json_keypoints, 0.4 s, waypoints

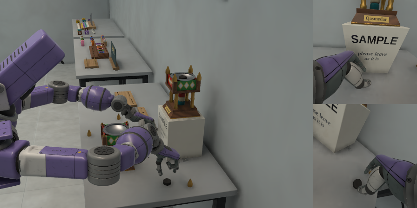R 668 -137 59, 0 0 -100, 100 -5 0, 28, tips 15 17 125, 16 77 125, 6 43 74, -10 40 66. L 708 134 63, 5 -59 -81, -100 -8 0, 17, tips 15 -24 125, 15 -70 125, 6 -43 74, -10 -40 66. Base. Camera 159 -1123 833, 38 83 -40, 91 -41 2
{"right": {"points": [668.4, -137.5, 178.9, 644.2, -135.8, 58.9, 692.4, -138.3, 58.9], "thumb": [15.1, 16.9, 124.6], "index": [15.5, 76.8, 125.1], "middle": [6.5, 43.5, 74.1], "ring": [-9.9, 39.9, 65.6]}, "left": {"points": [702.4, 203.9, 160.1, 689.7, 132.3, 62.9, 726.6, 135.1, 63.0], "thumb": [15.2, -24.4, 124.7], "index": [15.4, -69.8, 125.4], "middle": [6.3, -43.1, 73.9], "ring": [-9.9, -40.3, 66.1]}, "base": [0.0, 0.0, 0.000]}

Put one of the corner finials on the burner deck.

{"right": {"points": [667.2, -137.0, 134.4, 642.7, -135.2, 14.4, 691.4, -137.7, 14.3], "thumb": [15.2, 17.3, 124.5], "index": [15.0, 76.4, 125.2], "middle": [6.5, 43.5, 74.2], "ring": [-9.9, 40.0, 65.5]}, "left": {"points": [702.2, 204.1, 114.7, 689.6, 132.5, 17.4, 726.7, 135.4, 17.6], "thumb": [15.2, -24.2, 124.7], "index": [15.4, -69.6, 125.3], "middle": [6.2, -43.3, 73.4], "ring": [-9.9, -40.3, 66.2]}, "base": [0.0, 0.2, 0.000]}
